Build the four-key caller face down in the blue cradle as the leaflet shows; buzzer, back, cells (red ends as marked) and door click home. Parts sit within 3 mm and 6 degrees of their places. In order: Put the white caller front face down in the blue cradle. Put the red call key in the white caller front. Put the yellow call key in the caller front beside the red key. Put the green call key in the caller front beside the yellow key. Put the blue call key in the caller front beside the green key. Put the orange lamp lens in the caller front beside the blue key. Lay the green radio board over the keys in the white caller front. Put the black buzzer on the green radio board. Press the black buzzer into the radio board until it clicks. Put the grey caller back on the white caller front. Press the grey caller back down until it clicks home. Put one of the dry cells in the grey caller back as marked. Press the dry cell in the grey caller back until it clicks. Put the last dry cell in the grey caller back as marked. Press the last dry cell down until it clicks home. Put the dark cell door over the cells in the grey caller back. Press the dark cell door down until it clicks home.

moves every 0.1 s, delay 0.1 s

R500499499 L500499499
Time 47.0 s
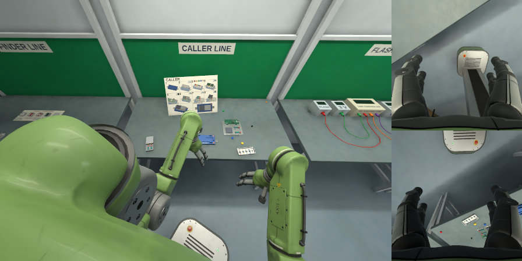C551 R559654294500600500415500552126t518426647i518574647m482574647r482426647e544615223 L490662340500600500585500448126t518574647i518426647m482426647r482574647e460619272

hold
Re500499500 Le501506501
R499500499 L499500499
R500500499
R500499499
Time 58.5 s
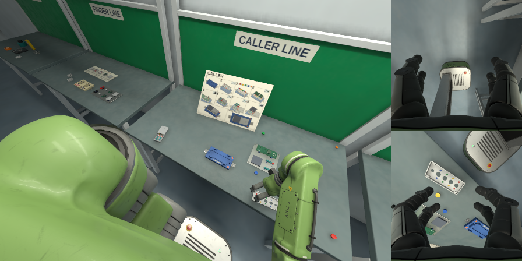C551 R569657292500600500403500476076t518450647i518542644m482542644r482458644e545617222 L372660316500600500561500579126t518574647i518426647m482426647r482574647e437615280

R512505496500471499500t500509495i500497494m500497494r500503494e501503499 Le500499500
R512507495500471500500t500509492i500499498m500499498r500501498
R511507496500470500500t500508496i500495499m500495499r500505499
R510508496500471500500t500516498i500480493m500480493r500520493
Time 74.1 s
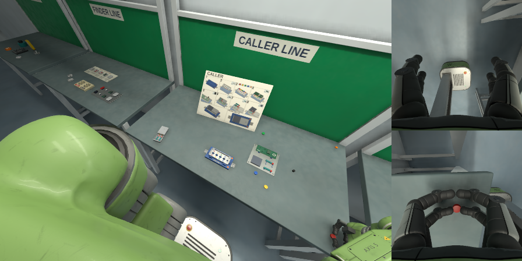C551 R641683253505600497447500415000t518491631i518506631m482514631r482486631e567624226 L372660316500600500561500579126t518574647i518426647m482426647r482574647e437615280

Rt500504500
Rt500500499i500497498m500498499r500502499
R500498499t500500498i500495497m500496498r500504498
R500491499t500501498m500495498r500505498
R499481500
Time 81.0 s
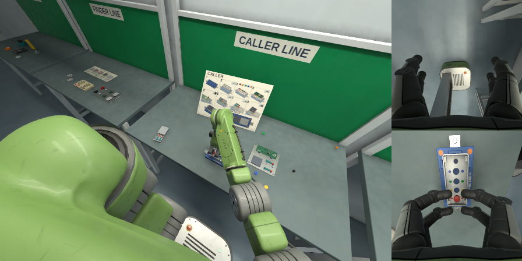C551 R525668349505600497446500416014t518485630i518515631m482515631r482485631e534613275 L372660316500600500561500579126t518574647i518426647m482426647r482574647e438615280

R515499488t500494500i500506500m500506500r500494500
R526500480
R535499473
R541499469
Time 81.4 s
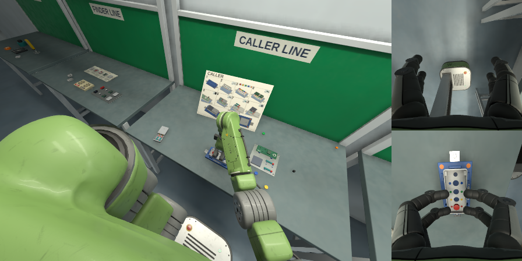C551 R530668345505600498446500416024t518480630i518520631m482520631r482480631e537616270 L372661316500600500561500579126t518574647i518426647m482426647r482574647e438615280

R542499468
R543500467
R544500467
R544500467
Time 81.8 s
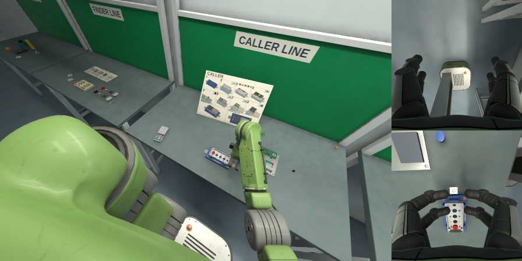C551 R550668331504600498446501416026t518479630i518521631m482521631r482479631e544621258 L372660316500600500561500579126t518574647i518426647m482426647r482574647e437615280

R544500467499499499500
R544500467
R544501467e509497475 Le500501500
R543503467
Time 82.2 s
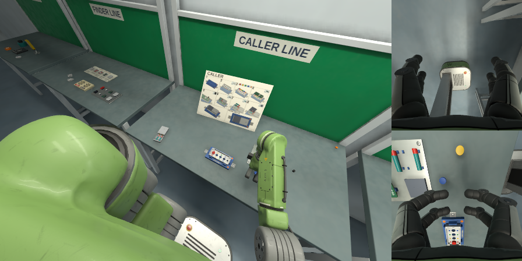C551 R565668319505600498447501415026t518479630i518521631m482521631r482479631e549623246 L372660316500600500561500579126t518574647i518426647m482426647r482574647e437615280

R542504468
R537507472
R531509477
R520512485
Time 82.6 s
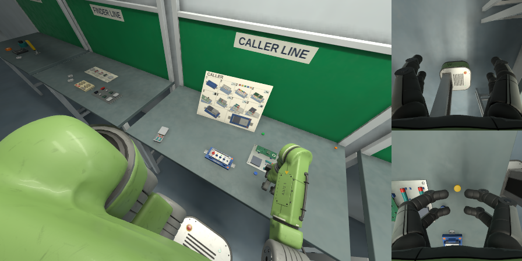C551 R582671307504600498447500415026t518479630i518521631m482521631r482479631e552624238 L372662316500600500561500579126t518574647i518426647m482426647r482574647e437617280

R510512492500500500500
R503507497
hold
R500500499
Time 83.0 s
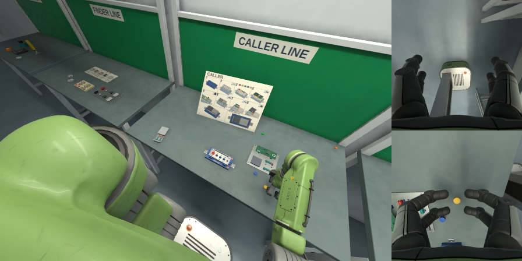C551 R588675303504600498447500415026t518479630i518521631m482521631r482479631e552626235 L372662316500600500561500579126t518574647i518426647m482426647r482574647e437617280

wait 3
R500505499
R499511499
R499515500
R500515500
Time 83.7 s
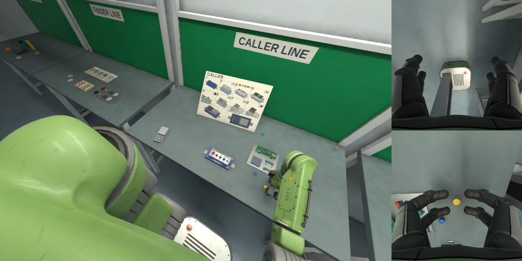C551 R587677302504600497447500415026t518479630i518521631m482521631r482479631e552627235 L372662316500600500561500579126t518574647i518426647m482426647r482574647e437617280

R501512499
R500510498
R500506499
R500503499
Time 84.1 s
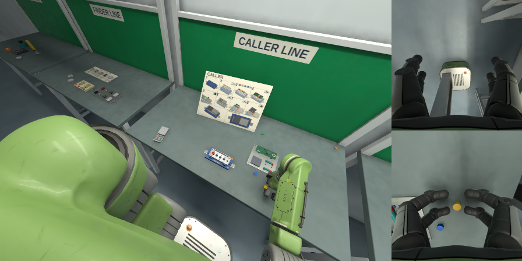C551 R587683303504600497447500415026t518479630i518521631m482521631r482479631e552629235 L372662316500600500561500579126t518574647i518426647m482426647r482574647e437617280

R501501499
hold
hold
hold
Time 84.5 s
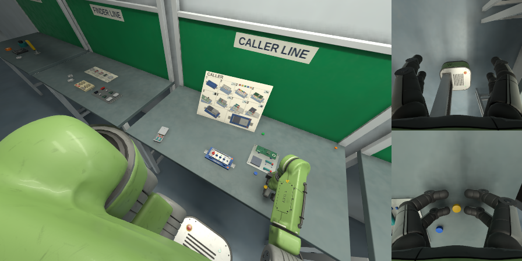C551 R587684303504600497447500415026t518479630i518521631m482521631r482479631e552630235 L372662316500600500561500579126t518574647i518426647m482426647r482574647e437617280

Rt500507500i500495500m500495500r500505500
hold
Ri500495500m500495500r500505500
Rt500502500i500495500m500495500r500505500
Rt500502500i500495500m500495500r500505500
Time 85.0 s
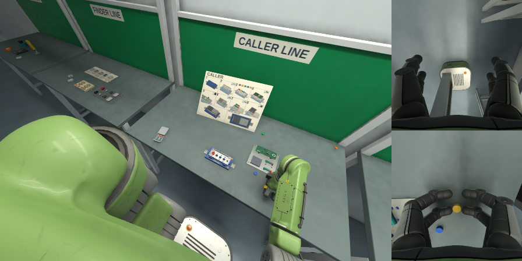C551 R587684303504600497447500415014t518486630i518516631m482516631r482484631e552630235 L372662316500600500561500579126t518574647i518426647m482426647r482574647e437617280

Rt500502500i500495500m500495500r500505500
Rt500503500i500495500m500499500r500501500
R500500499t500503500i500495500
Rt500504500i500495500
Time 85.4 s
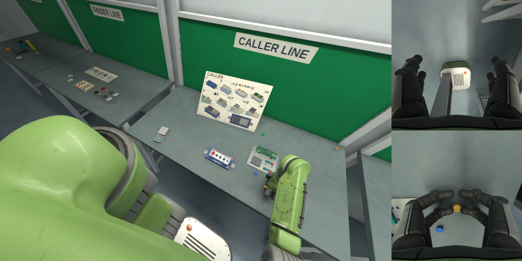C551 R587684303504600498447500415005t518489631i518510631m482514632r482486632e552630235 L372662316500600500561500579126t518574647i518426647m482426647r482574647e437617280

Rt500504500i500495500
Rt500504500
Rt500504500
R500495499t500500499i500498498m500497498r500503498
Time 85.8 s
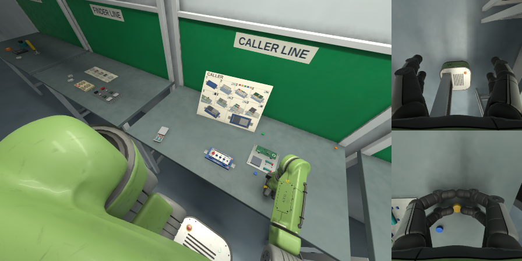C551 R587684303504600497447500415000t518493631i518506632m482514631r482486631e552630235 L372662316500600500561500579126t518574647i518426647m482426647r482574647e437617280

R500487499t500500498i500496497m500495497r500505497
R495477504r500504498
R484470511
R473471520
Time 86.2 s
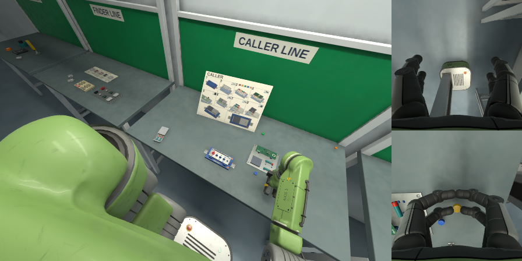C551 R586679303504600498447500415000t518492630i518505630m482514631r482486631e552628235 L372662316500600500561500579126t518574647i518426647m482426647r482574647e437617280

R463478526
R458487530
R456493532
R456497532
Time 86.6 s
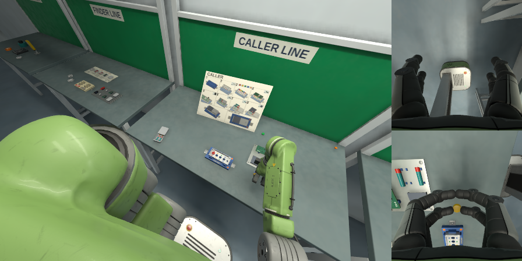C551 R573670314505600497447500415000t518492630i518505630m482514631r482486631e550624243 L372662316500600500561500579126t518574647i518426647m482426647r482574647e437617280

R456498532
R456499532
R456500532
R456502532
